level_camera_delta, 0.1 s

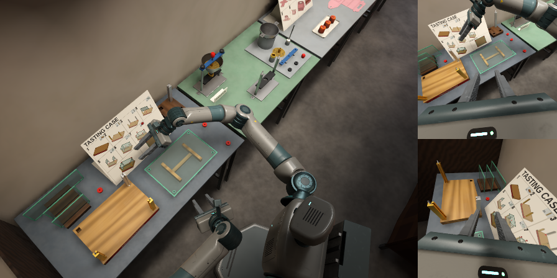R -248 1216 591, -67 64 -37, -48 0 87, 46. L 38 1113 336, -31 71 64, 90 0 43, 45. Base. Camera 1437, 5 87 48, 100 -6 0

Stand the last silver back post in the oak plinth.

R501499500 L501500500 B504504493
